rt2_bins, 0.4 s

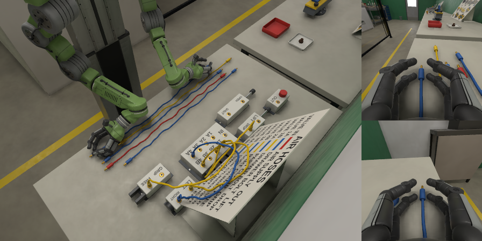R 308 -352 27, -4 -94 -34, -100 4 0, 19, tips 18 -18 147, 18 18 147, -18 18 146, -18 -17 146. L 292 347 27, -6 94 -34, 100 7 0, 19, tips 18 18 147, 18 -18 147, -18 -18 146, -18 18 146. Base. Camera 903 -414 939, -41 38 -83, 69 72 -1

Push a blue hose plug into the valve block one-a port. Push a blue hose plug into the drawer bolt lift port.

0 128 128 128 128 128 128 251 128 134 128 128 123 128 128 124 128 128 133 128 128 128 128 128 128 128 247 128 123 128 128 132 128 128 132 128 128 123 128 128 128 128
